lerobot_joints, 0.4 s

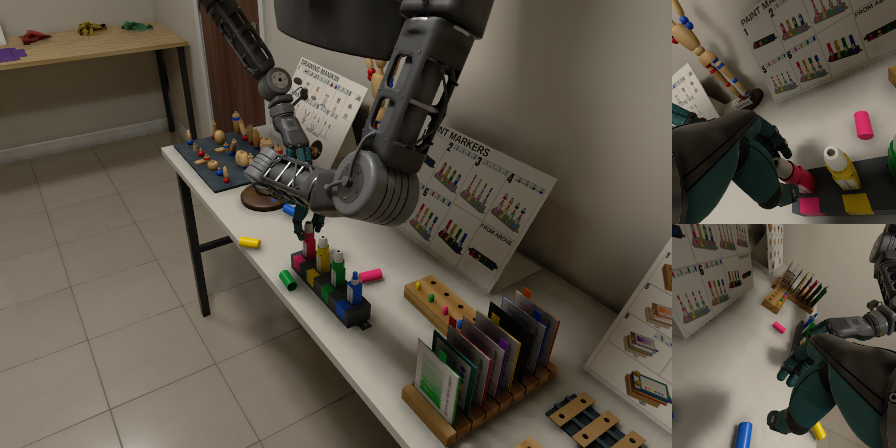R joints -49 81 -60 119 81 22 -84, -80 -271 961, 0 0 -100, 26 96 0, 40, tips 15 19 124, 24 74 125, 6 75 125, -10 40 66. L joints 30 7 -105 90 65 -67 -81, 48 -78 913, 0 1 -100, 98 20 1, 34, tips 15 -23 124, 24 -71 125, 6 -72 125, -10 -41 63. Torso joints 632. Base. Camera 683 706 1585, -57 -62 -54, -74 67 1
{"right_j1.pos": -49.0, "right_j2.pos": 80.8, "right_j3.pos": -60.0, "right_j4.pos": 119.5, "right_j5.pos": 80.9, "right_j6.pos": 21.6, "right_j7.pos": -84.1, "right_grip.pos": 42, "right_thumb_x.pos": 15.1, "right_thumb_y.pos": 19.1, "right_thumb_z.pos": 124.1, "right_index_x.pos": 23.7, "right_index_y.pos": 74.4, "right_index_z.pos": 125.3, "right_middle_x.pos": 6.3, "right_middle_y.pos": 74.6, "right_middle_z.pos": 125.1, "right_ring_x.pos": -9.8, "right_ring_y.pos": 39.9, "right_ring_z.pos": 65.8, "left_j1.pos": 29.6, "left_j2.pos": 7.2, "left_j3.pos": -104.9, "left_j4.pos": 89.6, "left_j5.pos": 65.1, "left_j6.pos": -66.8, "left_j7.pos": -81.1, "left_grip.pos": 35, "left_thumb_x.pos": 14.6, "left_thumb_y.pos": -22.8, "left_thumb_z.pos": 124.0, "left_index_x.pos": 23.9, "left_index_y.pos": -71.0, "left_index_z.pos": 125.0, "left_middle_x.pos": 5.8, "left_middle_y.pos": -71.6, "left_middle_z.pos": 125.1, "left_ring_x.pos": -9.9, "left_ring_y.pos": -41.1, "left_ring_z.pos": 62.7, "t1.pos": 631.9, "forward.pos": 0.0, "left.pos": 0.0, "turn_left.pos": 0.0}

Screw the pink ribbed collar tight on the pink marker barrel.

{"right_j1.pos": -49.0, "right_j2.pos": 80.8, "right_j3.pos": -60.0, "right_j4.pos": 119.5, "right_j5.pos": 81.0, "right_j6.pos": 21.7, "right_j7.pos": -84.1, "right_grip.pos": 42, "right_thumb_x.pos": 14.8, "right_thumb_y.pos": 19.4, "right_thumb_z.pos": 124.0, "right_index_x.pos": 23.7, "right_index_y.pos": 75.3, "right_index_z.pos": 125.4, "right_middle_x.pos": 6.3, "right_middle_y.pos": 74.5, "right_middle_z.pos": 125.1, "right_ring_x.pos": -9.9, "right_ring_y.pos": 40.7, "right_ring_z.pos": 65.0, "left_j1.pos": 14.3, "left_j2.pos": 22.8, "left_j3.pos": -94.7, "left_j4.pos": 102.8, "left_j5.pos": 33.7, "left_j6.pos": -47.6, "left_j7.pos": -36.5, "left_grip.pos": 35, "left_thumb_x.pos": 14.6, "left_thumb_y.pos": -22.6, "left_thumb_z.pos": 124.1, "left_index_x.pos": 23.9, "left_index_y.pos": -71.3, "left_index_z.pos": 125.0, "left_middle_x.pos": 5.8, "left_middle_y.pos": -71.0, "left_middle_z.pos": 125.3, "left_ring_x.pos": -9.9, "left_ring_y.pos": -40.4, "left_ring_z.pos": 65.6, "t1.pos": 631.9, "forward.pos": 0.0, "left.pos": 0.0, "turn_left.pos": 0.0}
